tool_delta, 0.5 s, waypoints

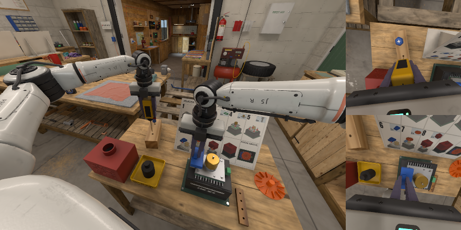R 91 395 267, 0 100 0, 96 0 -29, 13. L -120 361 472, 0 100 0, 100 0 -6, 42. Base. Camera 576, 0 61 79, 100 0 0

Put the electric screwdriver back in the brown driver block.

R498499505500500500487 L500500508500500500490 B500500500
